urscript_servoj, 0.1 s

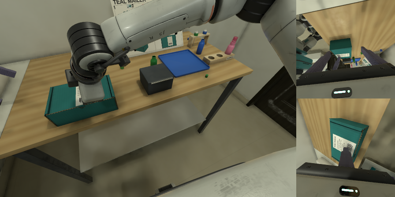R joints 114 11 -106 105 -104 55 4, 489 100 94, 48 35 -81, -85 -5 -52, 0. L joints 91 57 -77 60 -53 94 -77, 543 323 143, 6 -69 -72, 100 8 0, 128. Torso joints 236. Base. Head -17 49. Camera 145 -23 403, 63 -19 -75, -29 -96 0
servoj([1.9815, 0.1882, -1.8524, 1.8243, -1.8162, 0.9523, 0.0712]) # right
rq_move(255) # right
servoj([1.5842, 1.0002, -1.3406, 1.0440, -0.9199, 1.6446, -1.3432]) # left
rq_move(1) # left
set_torso([0.236])
set_base([0.000, 0.000, 0.0000])
set_head([-0.2987, 0.8511])

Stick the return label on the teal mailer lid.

servoj([1.9576, 0.1775, -1.8445, 1.7088, -1.7643, 0.9366, -0.0494]) # right
rq_move(254) # right
servoj([1.5847, 0.9995, -1.3405, 1.0425, -0.9198, 1.6453, -1.3435]) # left
set_base([0.000, 0.000, -0.0001])
